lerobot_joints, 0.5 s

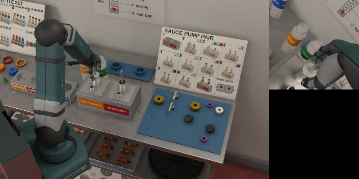R joints -40 20 127 -4 0, 425 326 174, 1 0 -100, 76 65 1, 50, tips 15 14 124, 21 79 125, 4 80 126. Torso joints 673. Base. Camera -166 -826 1350, 41 57 -71, 80 -61 -3
{"j1.pos": -40.0, "j2.pos": 19.6, "j3.pos": 127.3, "j4.pos": -4.2, "j5.pos": -0.3, "grip.pos": 52, "thumb_x.pos": 15.0, "thumb_y.pos": 14.2, "thumb_z.pos": 124.2, "index_x.pos": 20.8, "index_y.pos": 78.6, "index_z.pos": 124.9, "middle_x.pos": 4.5, "middle_y.pos": 79.6, "middle_z.pos": 125.5, "t1.pos": 673.4, "forward.pos": 0.0, "left.pos": 0.0, "turn_left.pos": 0.0}

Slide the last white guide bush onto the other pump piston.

{"j1.pos": -36.6, "j2.pos": 7.5, "j3.pos": 123.0, "j4.pos": 12.0, "j5.pos": -0.4, "grip.pos": 54, "thumb_x.pos": 14.7, "thumb_y.pos": 13.3, "thumb_z.pos": 124.2, "index_x.pos": 20.8, "index_y.pos": 80.6, "index_z.pos": 124.9, "middle_x.pos": 4.5, "middle_y.pos": 80.0, "middle_z.pos": 125.4, "t1.pos": 673.5, "forward.pos": 0.0, "left.pos": 0.0, "turn_left.pos": 0.0}
